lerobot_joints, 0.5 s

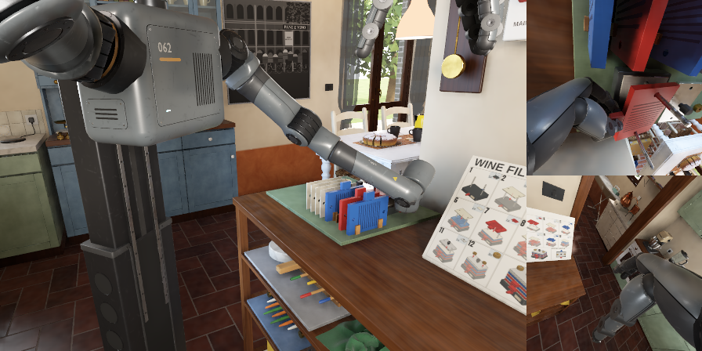R joints 70 65 -32 103 -112 96 -135, 555 -145 521, 0 0 -100, 100 0 0, 96, tips 17 -13 122, 29 106 123, 6 107 125, -18 107 121. L joints 32 32 -33 40 4 -79 -66, 520 581 78, -15 98 -13, 1 13 99, 6, tips 17 -37 123, 25 -60 125, 6 -60 125, -13 -52 121. Torso joints 853. Base. Camera 569 -582 499, -42 86 -30, 90 43 -3
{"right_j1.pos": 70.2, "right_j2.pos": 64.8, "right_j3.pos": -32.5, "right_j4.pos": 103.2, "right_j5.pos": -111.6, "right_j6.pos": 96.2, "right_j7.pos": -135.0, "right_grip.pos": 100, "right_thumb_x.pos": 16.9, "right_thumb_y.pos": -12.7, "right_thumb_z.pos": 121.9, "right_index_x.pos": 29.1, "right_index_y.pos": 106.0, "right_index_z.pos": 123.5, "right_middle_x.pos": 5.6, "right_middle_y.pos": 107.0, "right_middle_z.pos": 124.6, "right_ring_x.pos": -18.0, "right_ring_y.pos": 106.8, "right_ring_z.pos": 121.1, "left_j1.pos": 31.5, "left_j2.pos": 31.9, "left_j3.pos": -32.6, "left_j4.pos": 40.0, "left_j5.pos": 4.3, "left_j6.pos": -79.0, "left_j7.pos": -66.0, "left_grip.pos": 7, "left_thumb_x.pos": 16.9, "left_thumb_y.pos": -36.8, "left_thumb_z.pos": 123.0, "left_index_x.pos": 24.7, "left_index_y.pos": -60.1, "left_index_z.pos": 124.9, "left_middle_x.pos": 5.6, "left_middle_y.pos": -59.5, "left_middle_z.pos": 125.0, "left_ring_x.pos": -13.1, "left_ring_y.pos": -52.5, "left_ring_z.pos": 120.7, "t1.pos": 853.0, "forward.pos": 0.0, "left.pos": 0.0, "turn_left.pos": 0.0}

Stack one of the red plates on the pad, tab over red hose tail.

{"right_j1.pos": 70.2, "right_j2.pos": 64.8, "right_j3.pos": -32.5, "right_j4.pos": 103.3, "right_j5.pos": -111.6, "right_j6.pos": 96.2, "right_j7.pos": -135.0, "right_grip.pos": 100, "right_thumb_x.pos": 16.8, "right_thumb_y.pos": -12.7, "right_thumb_z.pos": 121.9, "right_index_x.pos": 29.1, "right_index_y.pos": 105.9, "right_index_z.pos": 123.5, "right_middle_x.pos": 5.6, "right_middle_y.pos": 107.0, "right_middle_z.pos": 124.6, "right_ring_x.pos": -18.0, "right_ring_y.pos": 106.8, "right_ring_z.pos": 121.1, "left_j1.pos": 28.7, "left_j2.pos": 32.1, "left_j3.pos": -31.6, "left_j4.pos": 47.1, "left_j5.pos": 2.9, "left_j6.pos": -83.7, "left_j7.pos": -65.0, "left_grip.pos": 13, "left_thumb_x.pos": 16.9, "left_thumb_y.pos": -33.1, "left_thumb_z.pos": 123.2, "left_index_x.pos": 24.9, "left_index_y.pos": -64.6, "left_index_z.pos": 125.4, "left_middle_x.pos": 5.6, "left_middle_y.pos": -63.9, "left_middle_z.pos": 125.1, "left_ring_x.pos": -13.2, "left_ring_y.pos": -56.6, "left_ring_z.pos": 120.8, "t1.pos": 853.0, "forward.pos": 0.0, "left.pos": 0.0, "turn_left.pos": 0.0}
